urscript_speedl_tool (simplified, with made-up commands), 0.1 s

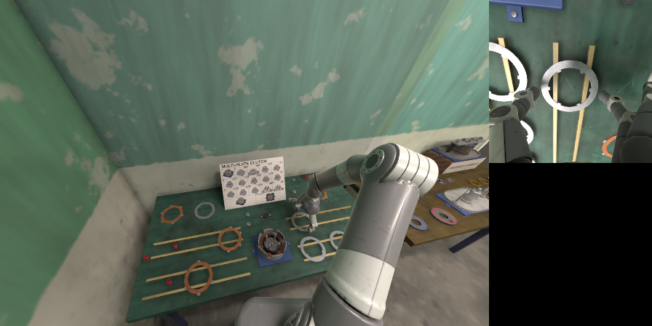R 328 821 537, -1 100 1, -23 -1 97, 110, tips 0 -70 176, 30 125 157, 0 64 178, -30 125 157. Base. Camera 865, 0 63 78, 100 0 0

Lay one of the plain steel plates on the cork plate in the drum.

speedl(in_tool([-0.002, -0.004, 0.023, 0.00, 0.00, 0.00]), a=5)
rq_move(83)
set_thumb([0.000, -0.064, 0.010])
set_index([0.000, 0.000, 0.000])
set_middle([0.000, -0.047, 0.000])
set_ring([0.000, -0.013, 0.011])
set_base([0.000, 0.000, 0.00])
